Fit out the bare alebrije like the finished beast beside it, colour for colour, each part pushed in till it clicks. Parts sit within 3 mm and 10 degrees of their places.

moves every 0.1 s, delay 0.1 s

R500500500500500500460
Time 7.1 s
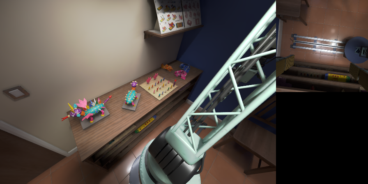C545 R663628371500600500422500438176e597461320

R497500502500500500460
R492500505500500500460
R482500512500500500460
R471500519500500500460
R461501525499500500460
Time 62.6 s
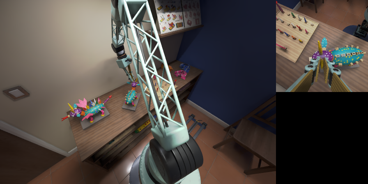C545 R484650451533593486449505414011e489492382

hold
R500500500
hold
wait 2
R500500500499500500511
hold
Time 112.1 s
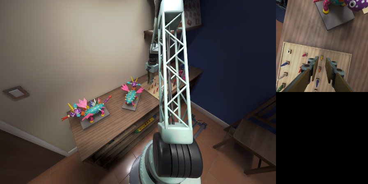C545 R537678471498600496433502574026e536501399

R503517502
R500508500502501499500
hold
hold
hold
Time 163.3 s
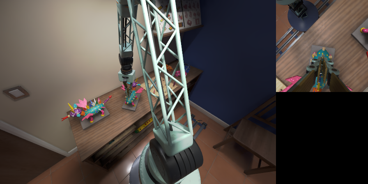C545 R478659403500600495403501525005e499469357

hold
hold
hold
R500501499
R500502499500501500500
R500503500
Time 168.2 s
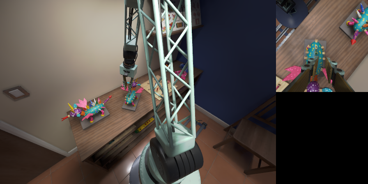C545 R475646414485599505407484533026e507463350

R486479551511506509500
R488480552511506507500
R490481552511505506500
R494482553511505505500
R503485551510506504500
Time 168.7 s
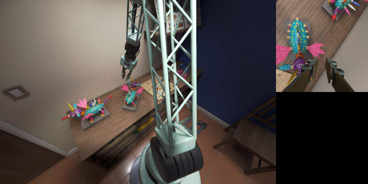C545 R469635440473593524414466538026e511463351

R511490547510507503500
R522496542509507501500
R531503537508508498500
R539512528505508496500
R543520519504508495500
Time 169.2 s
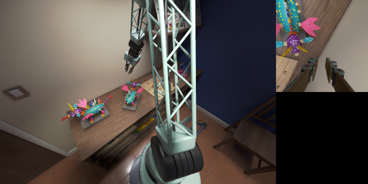C545 R477632463475588540420458542026e514466357

R546526513503508494500
R547529508502508492500
R547530506501508492500
R548531503500507492500
R548533503500507491500
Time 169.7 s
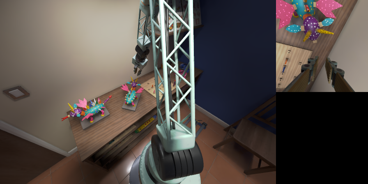C545 R500645471489589545422464551026e520472367

R547534502500507490500
R547534502500507490500
R547535502499507490500
R545536504499507489500
R542539506499508488500
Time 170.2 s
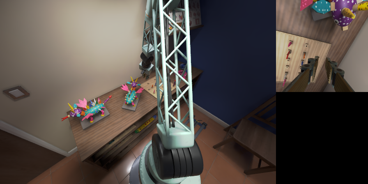C545 R525661473506590544424476560026e524482380

R537540508498509486500
R532539510497510485500
R523534508496510487500
R514525505497509490500
R508516502498506493500
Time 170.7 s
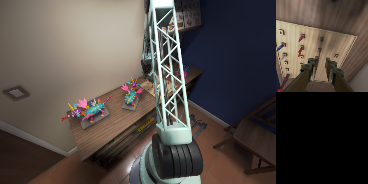C545 R543681477530588537431494572026e522499396

R503512501499504496500
R501507501
hold
R500500500
hold
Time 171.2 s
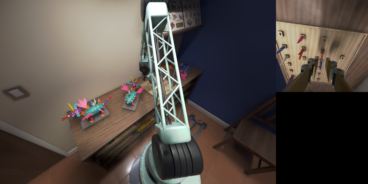C545 R545686478538587532435500576026e519506401

R501501500
R501505501
R502512502
R504520503
R505524504
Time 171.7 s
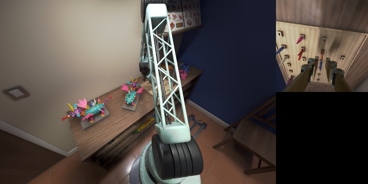C545 R546688479538587532435500576026e519507403

R504520504
R502513502
R501505501
hold
hold
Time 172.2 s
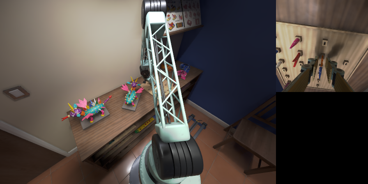C545 R548697480538587532435500576026e520514408

R500499500500499500474
R500500500
hold
hold
hold
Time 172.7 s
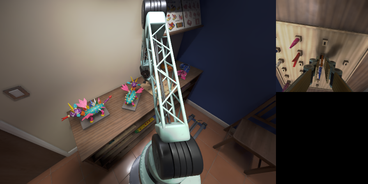C545 R548697480538587533435500576010e520514407

hold
hold
hold
R500495500
R500490500
R499484500500498500500
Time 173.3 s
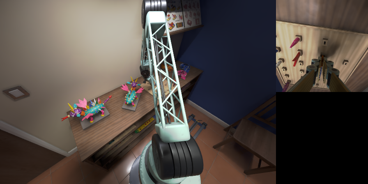C545 R548696480538587533435500576005e520514407

R498481501500495499500
R496479502499490499500
R492479503499486499500
R489478504499483498500
R485477504499481498500
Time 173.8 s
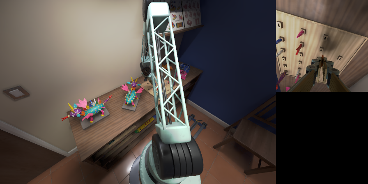C545 R545685481533586538423502563005e521506401

R482477505499481498500
R479477504499481498500
R476476504499481498500
R474476503499481498500
R472477503499481498500
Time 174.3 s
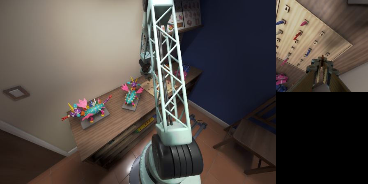C545 R534673483523586547406507533005e521495393

R471478501498481498500
R470478500498481498500
R468479498498481498500
R467480497499480497500
R467482495499480497500
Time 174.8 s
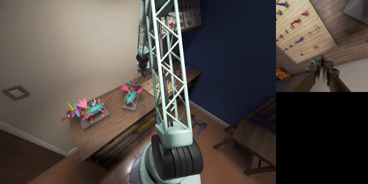C545 R518661483511586550401513498005e518486384

R466483495499481498500
R466483494498481498500
R465484493498481498500
R465484493499481498500
R467485492499481498500
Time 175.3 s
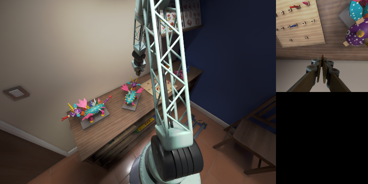C545 R500652479499587550409519464005e514480376

R467485491498480498500
R466485490498480499500
R467487489498481499500
R468487489499481499500
R469487488500480499500
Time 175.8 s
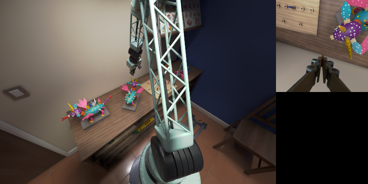C545 R483646473486588545428522434005e511475370

R473491483499480499500
R476491484499481499500
R481496479498481499500
R484498476498481498500
R487500474498480498500
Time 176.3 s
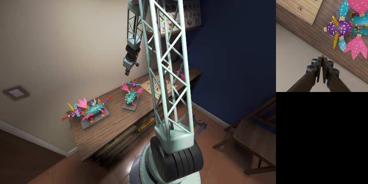C545 R470642463475589537457524413005e509471364

R490502471498480498500
R493504470498481498500
R494505470498481498500
R495506469497481497500
R496506469497481497500
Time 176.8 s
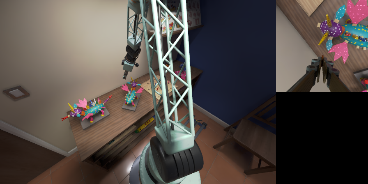C545 R465643448469591526491525403005e509469361

R497505469498481497500
R498506469498481497500
R498506469498481497500
R499507469498481496500
R500507468498481496500
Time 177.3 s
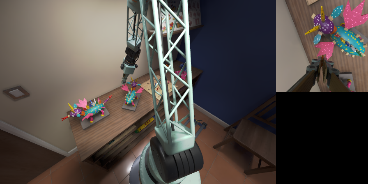C545 R464645432467594513526523406005e509467358

R500507469498481496500
R501507470498481496500
R501507470497481496500
R502507470498481495500
R504508471498481495500
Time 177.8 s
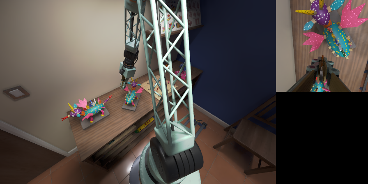C545 R464649415472596501558518421005e507467356

R506508473498481495500
R507509475498481495500
R510510477498482494500
R513511480499482493500
R516512484499482493500
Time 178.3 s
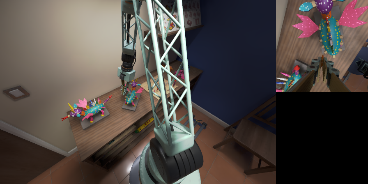C545 R468654401482598491583510445005e503467356

R516513488499482493500
R514513493499485494500
R511511496500488495500
R507509499500492496500
R504508501500495497500
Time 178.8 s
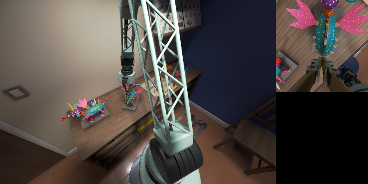C545 R475660397494599487596502471005e499470359

R502505501
hold
hold
hold
R500501501
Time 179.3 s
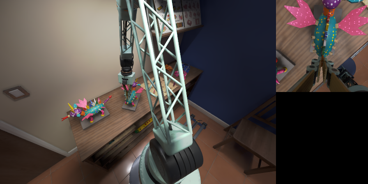C545 R476661397497599487596500473005e498471360

R500502501
R500503501
R500503501
R501503501
R501503501
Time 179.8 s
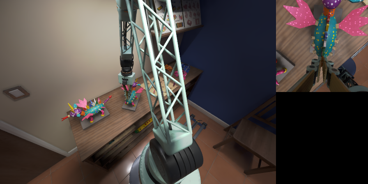C545 R476663398497599487596500473005e498472362

R500502501
hold
hold
hold
R500502501
R501504501
